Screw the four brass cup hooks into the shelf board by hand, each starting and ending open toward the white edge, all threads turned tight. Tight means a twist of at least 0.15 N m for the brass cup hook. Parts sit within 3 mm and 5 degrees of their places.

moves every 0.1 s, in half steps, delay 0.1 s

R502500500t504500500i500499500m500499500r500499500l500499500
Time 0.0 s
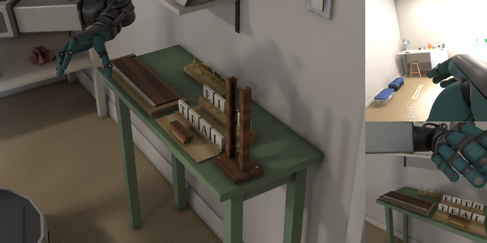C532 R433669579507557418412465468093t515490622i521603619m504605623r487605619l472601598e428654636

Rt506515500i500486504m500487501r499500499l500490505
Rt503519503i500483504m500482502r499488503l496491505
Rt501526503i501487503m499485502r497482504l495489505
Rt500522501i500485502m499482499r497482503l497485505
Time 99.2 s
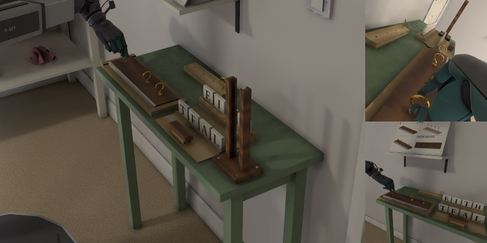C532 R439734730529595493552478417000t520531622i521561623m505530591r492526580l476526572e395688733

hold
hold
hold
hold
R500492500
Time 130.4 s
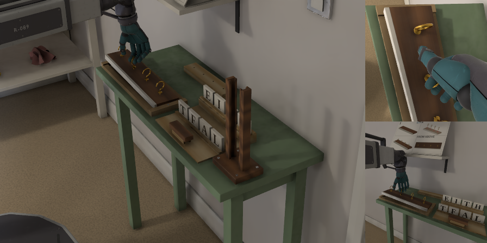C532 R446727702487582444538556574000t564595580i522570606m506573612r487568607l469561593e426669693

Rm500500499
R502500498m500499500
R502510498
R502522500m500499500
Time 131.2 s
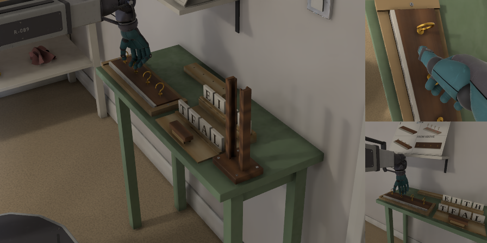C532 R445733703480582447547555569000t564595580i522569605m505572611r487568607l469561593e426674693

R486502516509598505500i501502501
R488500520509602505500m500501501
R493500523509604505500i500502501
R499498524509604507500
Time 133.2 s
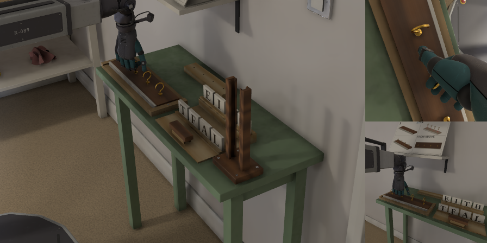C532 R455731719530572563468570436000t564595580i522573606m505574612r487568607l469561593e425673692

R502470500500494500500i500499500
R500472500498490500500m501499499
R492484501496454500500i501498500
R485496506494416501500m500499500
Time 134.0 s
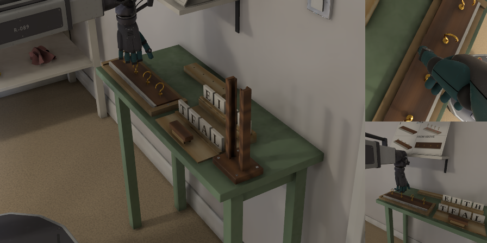C532 R446726719466578552543563435000t564595580i523571606m505573611r487568607l469561593e428669694

R480504484491394493500
R481502480493394493500
R487502475495394493500
R491502473497394492500
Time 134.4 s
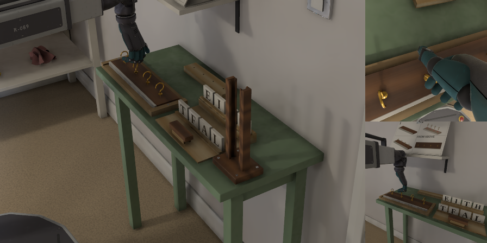C532 R441727714445582516578557476000t564595580i523571606m505573612r487568607l469561593e426669694

R497502472495394495500
R503502471493394495500
R508500471491394495500
R513500474491396495500
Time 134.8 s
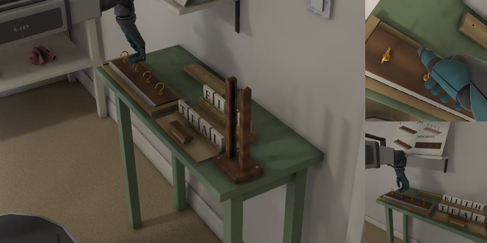C532 R442727706455584469575554538000t564595580i523571606m505573612r487568607l469561593e425669693

R517500478491396495500
R520498481491402495500
R515498488494438497500
hold
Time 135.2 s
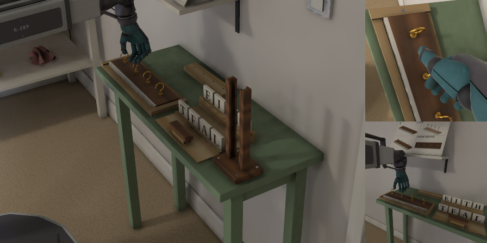C532 R446727702487582444539556573000t564595580i523571606m505573612r487568607l469561593e425669693

hold
R502500498500500500500
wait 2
R502512498
R502524498
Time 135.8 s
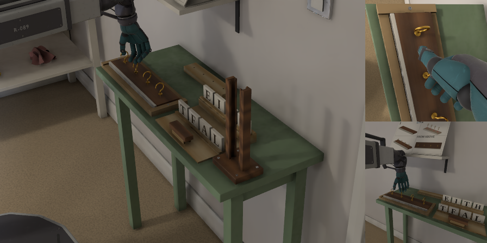C532 R446728702488582444538556574000t564595580i523571606m505573612r487568607l469561593e425670693

R502528500
R500526502502506502500
R493518505504542503500
R485508512509580505500
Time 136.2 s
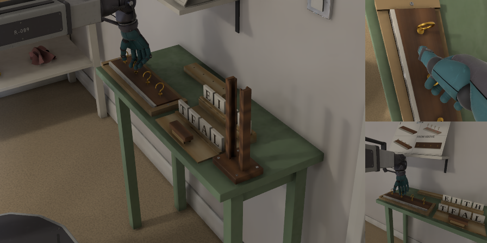C532 R445733703480582447547556569000t564595580i523570606m505573612r487568607l469561593e426674693

R484500518509598505500
R488498520509602505500
R493500523509602505500m501499500
R499498524509604505500i499501500
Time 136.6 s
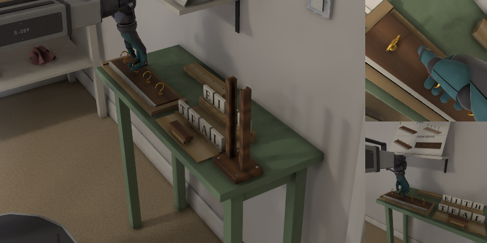C532 R441734708448583481580555523000t564595580i523570606m504574612r487568607l469561593e426674693

R505498524507604505500
R509498523505604505500m501499500
R515496520505604507500i498501500
R518496518505602507500
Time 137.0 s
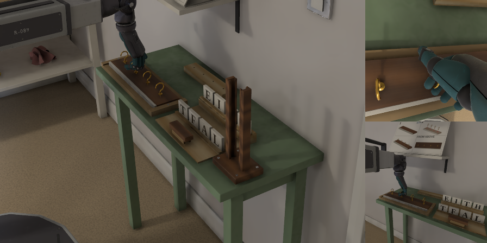C532 R442733716448581526572559464000t564595580i523570606m505573612r487568607l469561593e426674694

R522496515507602507500i498502500
R526496511509604507500
R527496505511604505500
R528496501511604505500
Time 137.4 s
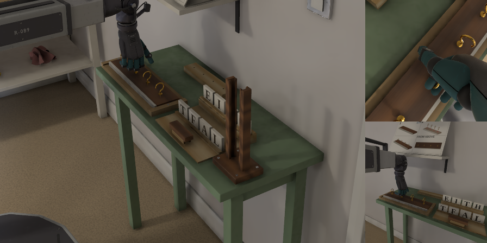C532 R447733720479576561526565428000t564595580i522570606m505573612r487568607l469561593e427674694

R528496495510604503500
R527496491508604501500i499502500m501499499
R524496485508604501500
R522498483506592501500i499502500
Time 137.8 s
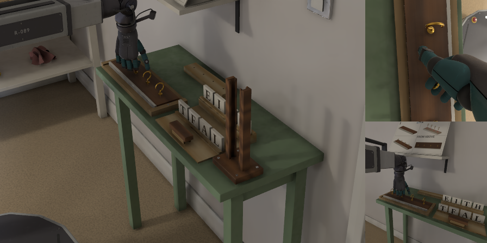C532 R455732720528572564469570435000t564595580i522570606m505573612r487568607l469561593e426674692

R509498491502530500500i499502500
R496498500498472498500m501499498
R496488502498464498500i500502500
R500474500m501500499
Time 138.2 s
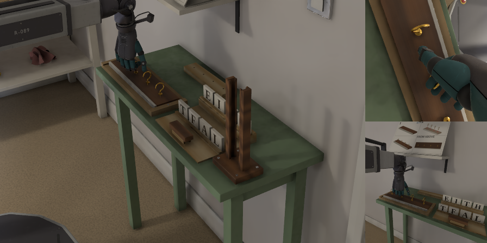C532 R455731719530572563468570436000t564595580i521572606m505572611r487568607l469561593e425674692

R502470498
R500474498498492500500i500499500
R492484501496454500500i501498500
R483496506494414501500m500500501
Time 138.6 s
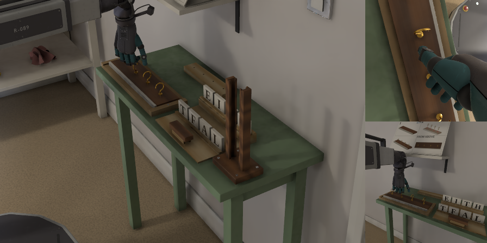C532 R453726720520573566478569431000t564595580i522572606m506573611r487568607l469561593e426669692

R478502505492396499500m499500501
R476502501490394497500
R475502493489394495500
R476504489489394495500
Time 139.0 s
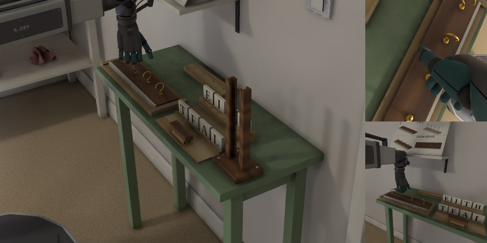C532 R446726720471577556536563432000t564595580i523571606m505573612r487568607l469561593e427669694

R480504482491394493500
R481502480493394493500
R487502475495396493500
R493502473495394495500
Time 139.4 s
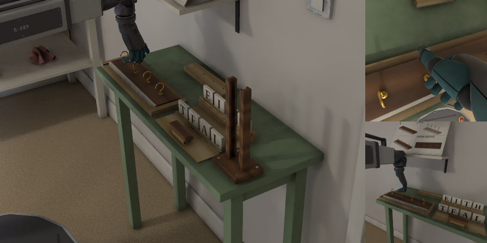C532 R441727714445582516579557476000t564595580i523571606m505573612r487568607l469561593e426669694

R497502472495394495500
R503500471493394495500
R509500473493396495500
R513500474491394495500
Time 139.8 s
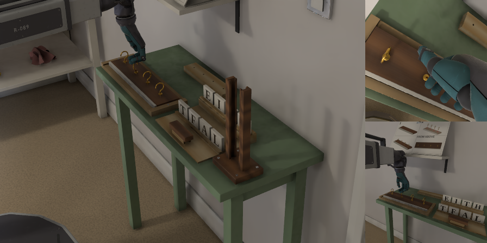C532 R442727707454584470575554538000t564595580i523571606m505573612r487568607l469561593e426669693

R517500478491394495500
R520498481491402495500
R515498488494438497500
R505500493
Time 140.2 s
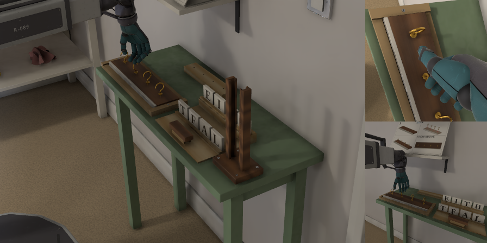C532 R446727702487582444539556573000t564595580i523571606m505573612r487568607l469561593e426669693

hold
R502500498500500500500
hold
R502502500
R502512500
R502524498
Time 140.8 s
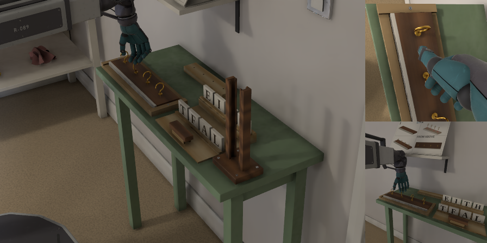C532 R446728702488582444538556574000t564595580i523571606m505573612r487568607l469561593e426670693

R502528498
R500526500502508502500
R493516507504542503500
R485508512506580503500
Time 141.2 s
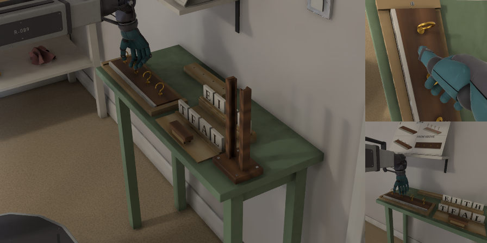C532 R446733702483582445542556572000t564595580i523571606m505573612r487568607l469561593e426674693

R484502516509598505500
R488500520511602505500
R495498523509602505500
R497498525509602505500m501500500
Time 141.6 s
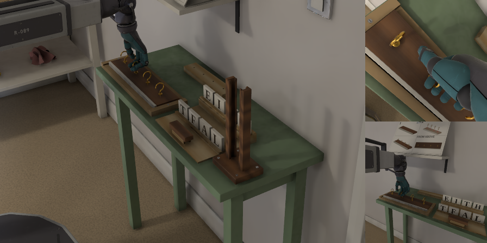C532 R441734708451584476578554530000t564595580i523570606m504573612r487568607l469561593e425674693

R503498524507604505500
R509498523505604507500i498500501
R515498522505602507500
R519496520505604507500
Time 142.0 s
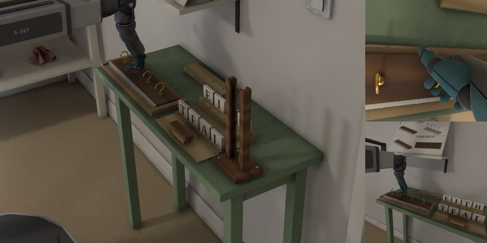C532 R441734715446581521576558471000t564595580i523570606m505572612r487568607l469561593e426674694

R522496513507604507500i498501500m501501500
R525496509509604507500i498502500
R527496505511604505500
R528496501511604505500i499503500
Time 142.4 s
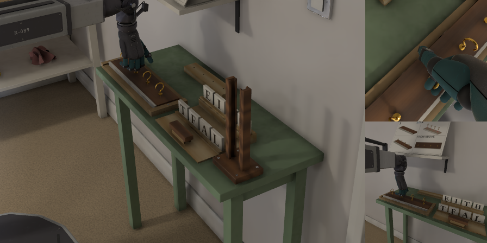C532 R447733720473577558533564430000t564595580i522569606m505573612r487568607l469561593e427674694

R528496495510604503500
R527496491508604501500i499503499
R525496487508602501500
R522498485506590501500
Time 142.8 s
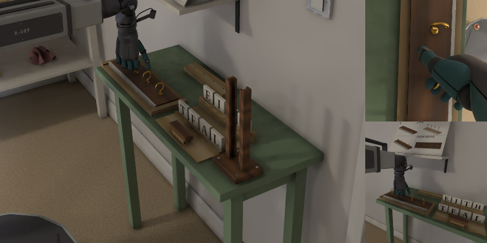C532 R454732720522572565476569432000t564595580i522571606m505573612r487568607l469561593e426674692

R509500491502532500500i500502500
R496498500498472498500
R496486500498464498500i500501501
R500476498
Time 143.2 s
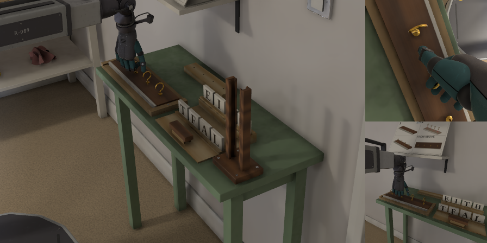C532 R455732719531572562467570437000t564595580i522572605m505573612r487568607l469561593e425674692

R502470498i500499500
R500472500500490500500
R492484503496454500500i501498500
R485496506492416499500m499499500
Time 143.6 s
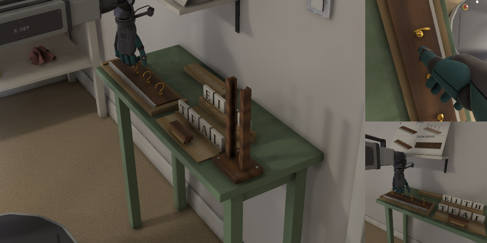C532 R454726719525572565473569433000t564595580i522572606m506573612r487568607l469561593e426669692

R478502503490398499500
R476502499490394499500
R475502495492394497500
R476504489491394495500
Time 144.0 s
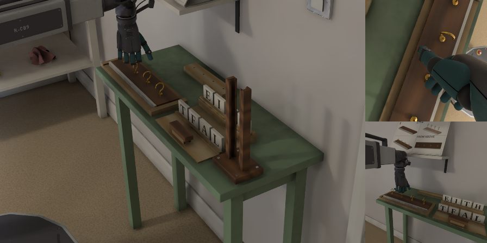C532 R447726720476577559529564429000t564595580i523571606m505573612r487568607l469561593e428669694

R480504482491394493500
R481502480493394493500
R487502475495394493500
R491502473495394493500
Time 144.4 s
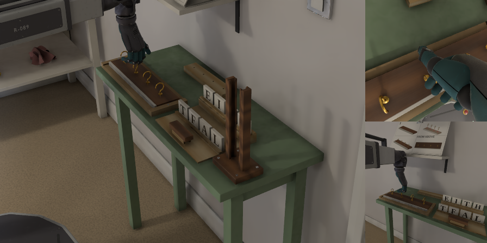C532 R442727715446581522575558469000t564595580i523571606m505573612r487568607l469561593e426669694

R497502472495394495500
R503502471493394495500
R509500473491394495500
R513500474491394495500
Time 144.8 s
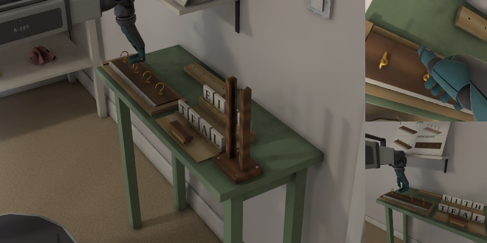C532 R441728707451584475578555530000t564595580i523571606m505573612r487568607l469561593e426669693

R517500478491394495500
R520498481491400495500
R515498488494438497500
R507500493498478500500
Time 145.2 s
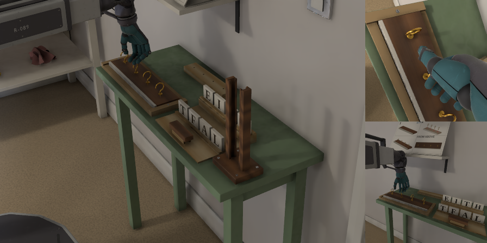C532 R446728702485582445540556572000t564595580i523571606m505573612r487568607l469561593e425669693

R502500498
hold
R502502500
R502512498
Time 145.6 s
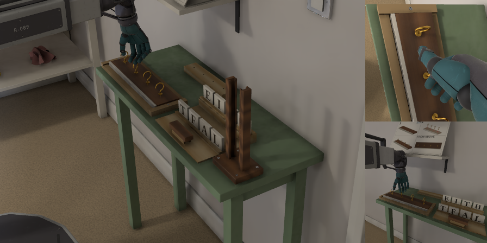C532 R446728702487582444537556574000t564595580i523571606m505573612r487568607l469561593e426669693

R502524498
R502528498
R500526500502508500500
R493516505504542501500
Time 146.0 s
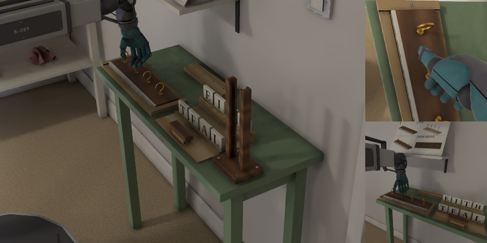C532 R446732702487582444538556573000t564595580i523570606m505573612r487568607l469561593e426674693

R485506512506580503500
R486502518509598505500
R489500522511602505500
R493500523509602505500i499501500
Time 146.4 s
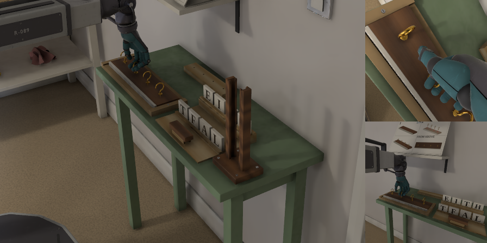C532 R442734706457584465572555543000t564595580i523570606m504573612r487568607l469561593e425675693

R497498525509602505500
R505498524507604505500m501501500
R509498523505604507500
R515498520505604507500i498502500
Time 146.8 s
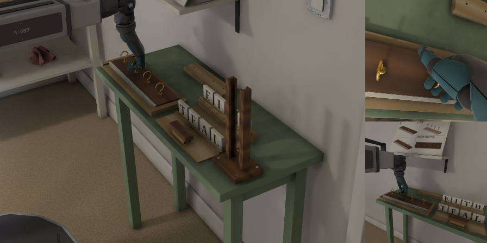C532 R441734713444582510581557485000t564595580i523570606m504572612r487568607l469561593e426675694

R518496518507602507500m501501500
R524496513507604507500
R525496509509604507500m501501500
R527496505511604507500
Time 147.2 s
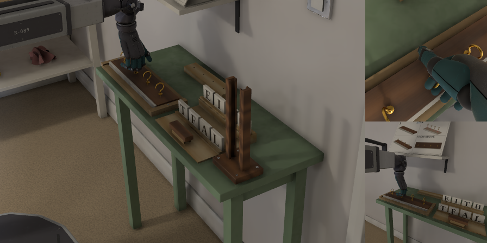C532 R445733719464578550546562437000t564595580i523570606m505573612r487568607l469561593e427675694

R528496501511604505500
R528496495508604503500
R527496491508604501500i499503500
R525496487508604501500
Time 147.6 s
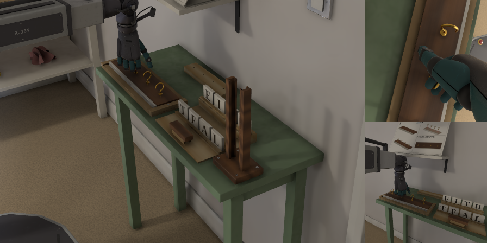C532 R452733720509574567489568427000t564595580i522570606m505573612r487568607l469561593e426675693

R522498485508592501500
R509500491504530500500
R496498500498470498500i499501500
R496488502496464499500m501499500
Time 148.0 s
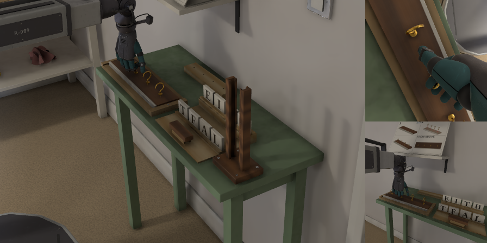C532 R455732719533571562465570438000t564595580i521572606m505574612r487568607l469561593e425675692

R500476500
R502470498i500499500
R500472498500492500500m501499499
R492484501496454500500i501498500
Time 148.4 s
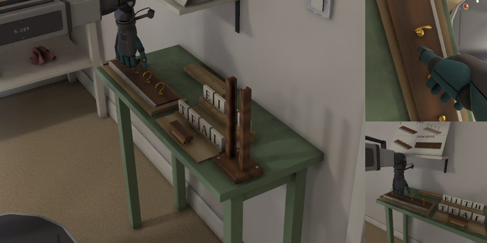C532 R455727719529572563469570435000t564595580i521572606m506573612r487568607l469561593e426670692

R483496506494416501500m499500500
R478502505492398499500i501499500
R476502501490394497500
R475502495490394497500
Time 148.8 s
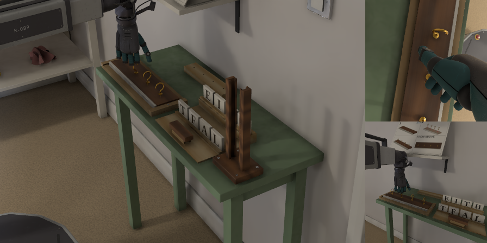C532 R449727720489575565514566426000t564595580i522571606m505573612r487568607l469561593e427669693

R476502489491394495500
R480504482493394493500
R481502478493394493500
R487502475495394493500
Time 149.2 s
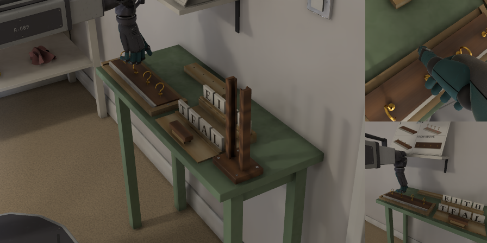C532 R443727716451580533567560455000t564595580i522571606m505573612r487568607l469561593e427669694

R491502473495394493500
R497502472495394493500
R503502471493394495500
R509500473491394495500
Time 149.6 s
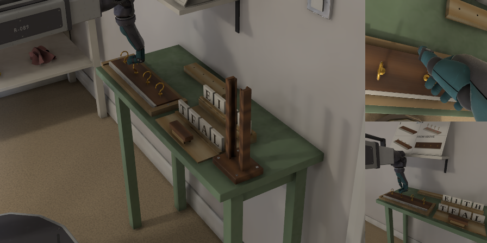C532 R441728709447584487582555516000t564595580i522571606m505573612r487568607l469561593e425670693

R513500474491394495500
R517500478491394495500
R520498481491402495500
R515498488494440497500
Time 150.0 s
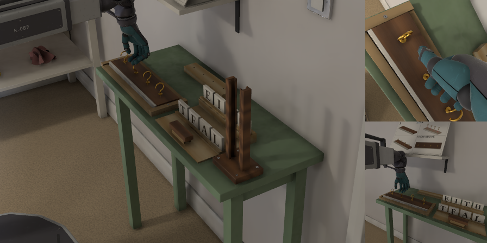C532 R445728703482583446544555571000t564595580i522571606m505573612r487568607l469561593e425669693

hold
R502500498500498500500
hold
R502502498
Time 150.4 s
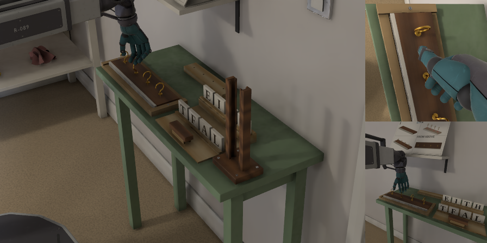C532 R446728702488582444538556574000t564595580i522571606m505573612r487568607l469561593e425669693

R502512498
R502524498
R502528500
R500526500500506502500
